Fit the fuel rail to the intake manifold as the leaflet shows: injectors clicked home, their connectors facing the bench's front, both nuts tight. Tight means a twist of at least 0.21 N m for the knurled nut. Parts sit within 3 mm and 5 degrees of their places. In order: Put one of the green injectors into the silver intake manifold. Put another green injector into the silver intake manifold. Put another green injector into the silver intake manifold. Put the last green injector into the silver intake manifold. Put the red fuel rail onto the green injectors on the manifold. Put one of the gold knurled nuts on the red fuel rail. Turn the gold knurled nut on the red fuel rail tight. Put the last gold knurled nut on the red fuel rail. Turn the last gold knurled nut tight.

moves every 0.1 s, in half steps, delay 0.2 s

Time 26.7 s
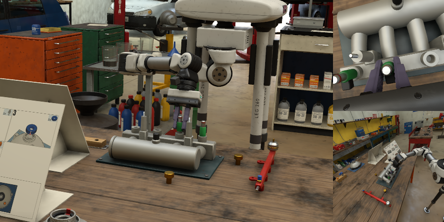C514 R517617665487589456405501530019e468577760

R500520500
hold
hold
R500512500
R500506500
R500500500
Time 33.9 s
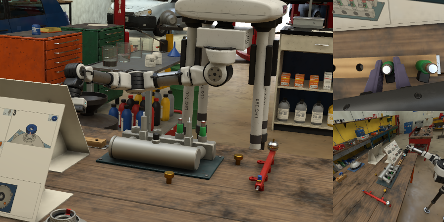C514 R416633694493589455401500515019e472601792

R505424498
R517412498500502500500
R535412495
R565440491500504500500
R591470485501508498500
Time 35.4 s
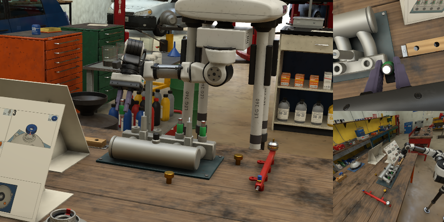C514 R472608685486589456404499530019e470588793

R584508460501500498500
R571514455
R553514459
R538512469
R519506483
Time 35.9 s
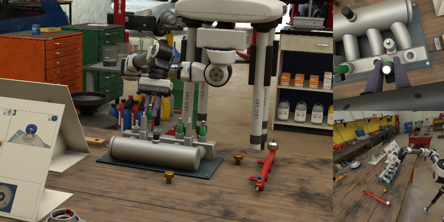C514 R495610675485589457405499531019e468585777

hold
hold
hold
hold
R500508500
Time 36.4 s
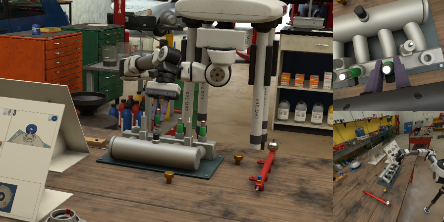C514 R498611672486589457405500531019e467585774

R500516500498500499500
R500520500
R500520500
R500520500
R500518500
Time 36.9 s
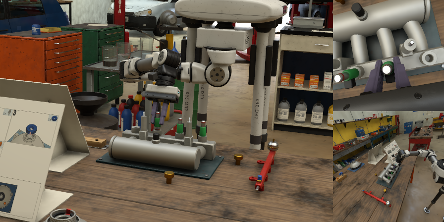C514 R498615672486589456405500531019e467587775

R500518500
R500520500
R500522500
hold
hold
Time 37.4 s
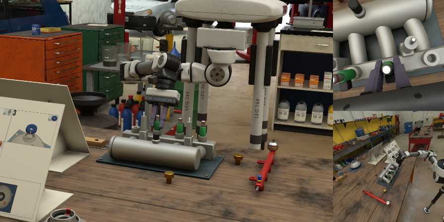C514 R498617672486588455405500531019e468589776

R500514500
R500508500
R500500500
R500496500
R500494500
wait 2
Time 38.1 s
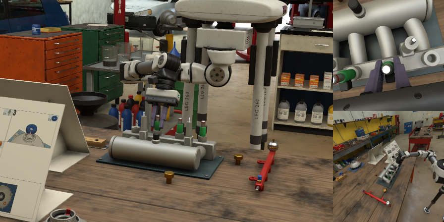C514 R498617671486588456405500531019e468588776

R500498500
R500500500500500500517
hold
hold
R502502501
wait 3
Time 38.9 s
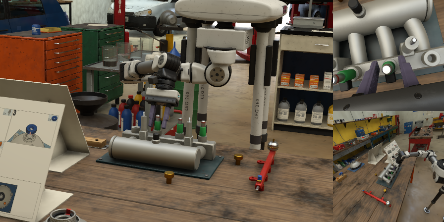C514 R498617671486588456405500531036e468588776

R500482500
R500462500
R500436500
R496418502
R474416509
R448430514500504500500
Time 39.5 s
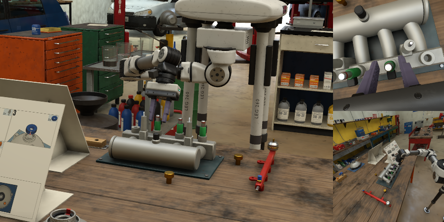C514 R498607672486588456405500531036e467581774

R421462522500506500500
R406488525500508500500
R397502527500508500500
R397502527500508500500
R398502530500508500500
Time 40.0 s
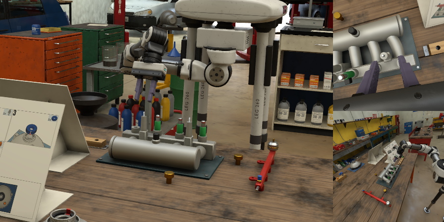C514 R479595677484589456406500535036e468579784

R399502528500508500500
R399504528499508502500e504514521
R399502528499508502500e503512515
R398502530499508502500e501504510
R398502530500508500500e500500504
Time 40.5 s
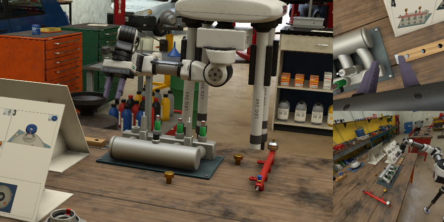C514 R452596684481589458409500542036e470583791

R397502527499508502500
R397502527499508502500
R399504528499508502500
R399510528499508502500
R406528525499508502500
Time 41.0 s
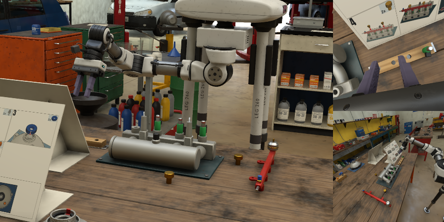C514 R424597691478589459412500548036e470583791

R415548521499508502500
R436568516
R457578510499504502500
R479568504
R492548502
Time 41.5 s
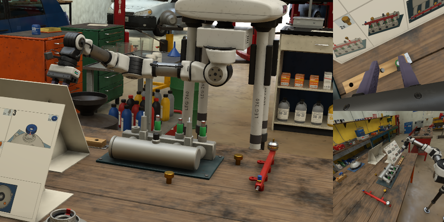C514 R403609697475588460415500553036e469588788

R500524500
R501508498
hold
R500500500
R500502500
